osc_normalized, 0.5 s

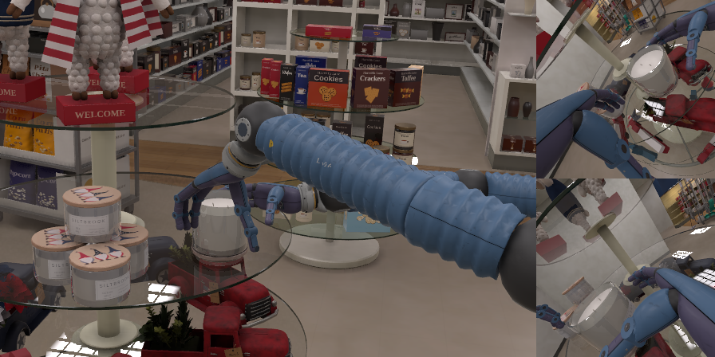R 888 288 77, 26 95 -16, 96 -26 0, 116, tips 15 -41 131, 23 124 134, 6 126 133, -11 128 127. L 816 478 106, -1 1 -100, -97 26 2, 116, tips 15 34 135, 23 -120 137, 6 -121 137, -11 -120 132. Camera 248 1504 588, 41 -86 -30, -90 -44 4

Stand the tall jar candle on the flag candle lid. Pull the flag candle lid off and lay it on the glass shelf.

[-0.122, -0.438, 0.066, 0.000, 0.000, 0.000, -1.00, 0.000, 0.000, 0.000, 0.004, -0.008, 0.006, 0.003, -0.019, 0.010, -0.001, -0.026, 0.016, -0.003, -0.002, 0.002, 0.000, 0.000, 0.000, -1.00, 0.000, 0.000, 0.000, 0.000, 0.000, 0.000, 0.000, 0.000, 0.000, 0.000, 0.000, 0.000]
